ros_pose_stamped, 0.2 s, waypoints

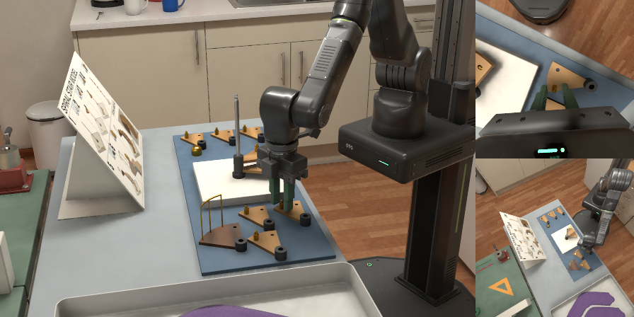R 568 132 893, -1 0 -100, -10 99 0, 30. Base. Camera 1287 1057 1572, -49 -75 -44, -83 56 -3
pose: {position: {x: 0.5683, y: 0.1320, z: 0.8933}, orientation: {x: 0.052, y: -0.999, z: 0.002, w: 0.003}}
gripper: {position: 0.0296}
base: {forward: 0.0000, left: 0.0000, turn_left: 0.000}

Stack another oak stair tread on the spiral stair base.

pose: {position: {x: 0.5676, y: 0.1316, z: 0.8879}, orientation: {x: 0.052, y: -0.999, z: 0.001, w: 0.001}}
base: {forward: -0.0001, left: -0.0002, turn_left: 0.000}
